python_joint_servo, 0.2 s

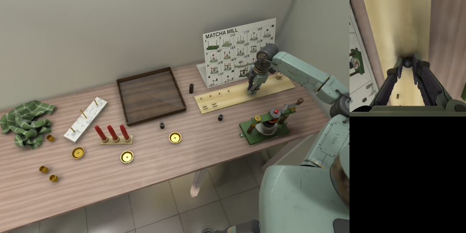R joints 37 105 -93 90 -75 87 120, 774 80 27, 0 0 -100, -93 -37 0, 21. Torso joints 612. Base. Camera 30 364 941, 50 8 -86, 14 -99 -1
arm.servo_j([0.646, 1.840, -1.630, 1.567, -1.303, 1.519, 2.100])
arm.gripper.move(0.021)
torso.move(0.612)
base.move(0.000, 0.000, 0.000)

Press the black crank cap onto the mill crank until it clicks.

arm.gripper.move(0.011)
